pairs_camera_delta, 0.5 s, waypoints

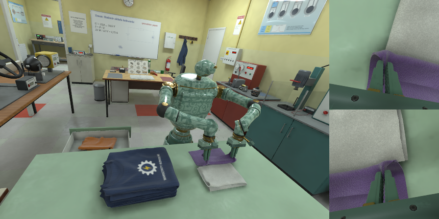R 254 298 894, -4 97 25, -96 3 -27, 5. L 444 299 953, -12 96 27, -95 -3 -31, 6. Base. Camera 1459, 13 -90 -41

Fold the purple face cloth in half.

R: position x=-17 y=-12 z=+53 rotation rx=-2.2 ry=+0.1 rz=-0.8 grip=+2 | L: position x=-16 y=-12 z=+53 rotation rx=-2.7 ry=+0.0 rz=-0.8 grip=+1 | base forward=+0 left=+0 turn_left=+0.0
